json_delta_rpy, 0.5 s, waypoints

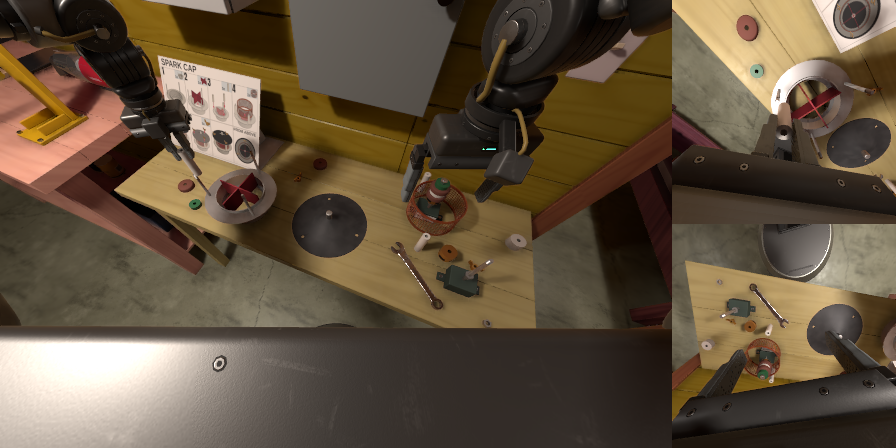R 347 -170 345, 0 0 -100, 0 100 0, 110. L 566 387 232, 0 0 -100, 26 -97 0, 20. Base. Camera 119 1 621, 53 0 -85, 0 -100 0

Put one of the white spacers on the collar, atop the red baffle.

{"right": {"position": {"x": -0.3, "y": -0.2, "z": 0.1}}, "left": {"position": {"x": 1.6, "y": 9.0, "z": -0.3}, "grip": 0.15}}
